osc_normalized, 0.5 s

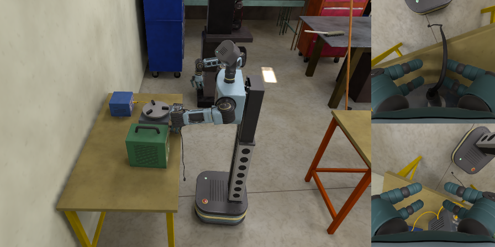R 262 -449 158, 6 4 -100, -55 84 0, 34, tips 19 -25 109, 19 25 110, -19 25 109, -19 -26 110. L 386 -66 8, 5 -1 -100, 28 96 1, 32, tips 19 24 109, 19 -24 109, -19 -24 109, -19 24 109. Base. Camera 199 1383 1268, 6 -78 -63, -100 -9 1

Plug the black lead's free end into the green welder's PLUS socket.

[0.000, 0.000, 0.000, 0.000, 0.000, 0.000, 0.39, 0.000, 0.000, 0.000, 0.000, 0.000, 0.000, 0.000, 0.000, 0.000, 0.000, 0.000, 0.000, -0.007, 0.000, -0.012, -0.003, 0.008, -0.007, 0.43, 0.000, 0.000, 0.000, 0.000, 0.000, 0.000, 0.000, 0.000, 0.000, 0.000, 0.000, 0.000, 0.000, 0.000, 0.000]
